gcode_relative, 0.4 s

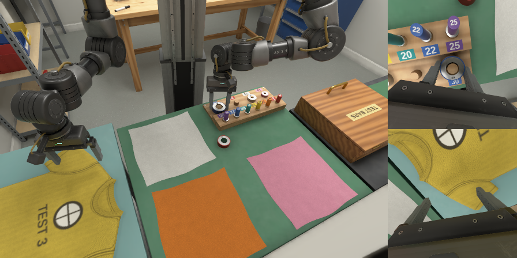R 409 -356 879, 0 0 -100, 0 -100 0, 110. L 179 124 830, 26 -3 -97, -11 -99 0, 54. Base. Camera 772 -68 1406, -64 10 -76, 12 99 2

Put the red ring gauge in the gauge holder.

T2 G91 G1 X0.0 Y0.0 Z0.0 A0.0 B0.0 C0.0 S67.1
